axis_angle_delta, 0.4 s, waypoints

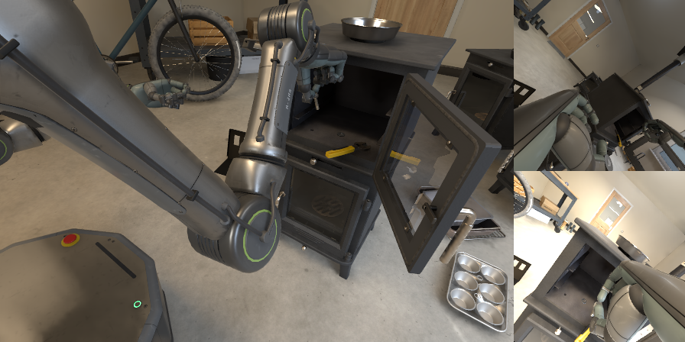R 673 -317 674, 34 -6 -94, 94 2 34, 1, tips 21 41 128, 22 67 131, 8 54 75, -12 51 67, -26 49 61. L 580 72 602, 0 -100 0, -100 0 1, 19, tips 20 -30 128, 20 -82 130, 7 -51 88, -12 -48 78, -26 -47 71. Camera 55 -580 921, 66 46 -59, 59 -81 3

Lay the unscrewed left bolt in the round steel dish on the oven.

right position: 1.4 -1.4 16.8; rotation: -0.96 -0.28 0.05 11.3; gripper: 0.1; thumb: 0.1 1.2 -0.6; index: 0.2 -1.1 -0.7; middle: 0.0 0.0 0.0; ring: 0.0 0.0 -0.1; little: 0.0 0.0 0.0
left position: 0.0 0.0 0.0; gripper: 2.0; thumb: 0.0 0.0 0.0; index: 0.0 0.0 0.0; middle: 0.0 0.0 0.0; ring: 0.0 0.0 -0.1; little: 0.0 0.0 -0.1
